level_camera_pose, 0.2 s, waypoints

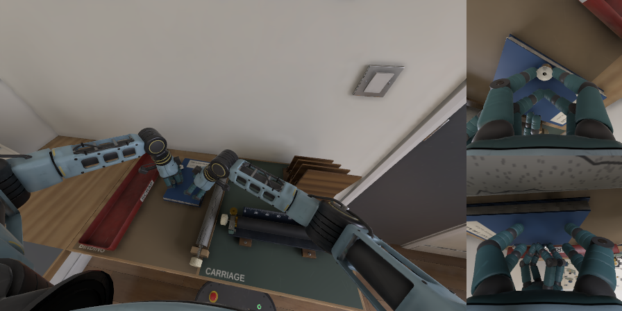R -151 541 338, -57 81 16, -26 0 -96, 60, tips 19 -38 131, 19 38 131, -19 38 131, -19 -38 131. L -230 550 369, 8 100 3, -33 0 94, 18, tips 19 18 131, 19 -17 131, -19 -6 127, -19 6 127. Base. Camera 587, 0 73 68, 100 0 0
R462635334443581516474500404060t500500500i500500500m500500500r500500500 L442637342508600503467500594018t500500500i500500500m500500500r500500500 B500500500

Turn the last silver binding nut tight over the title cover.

R462638334443581515474500403070t501497501i500508500m500499500r500501500 L442638339507600497544500590003t500486495i500524489m500509495r500491495 B500500499
